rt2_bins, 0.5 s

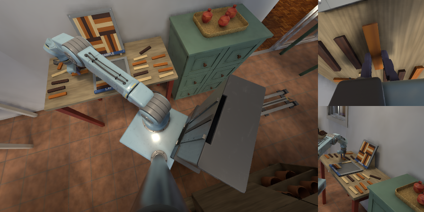R 759 -52 40, 0 0 -100, -72 69 0, 22. Camera -33 135 686, 17 -32 -93, -88 -48 0

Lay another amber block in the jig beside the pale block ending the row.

0 90 116 154 136 135 127 255
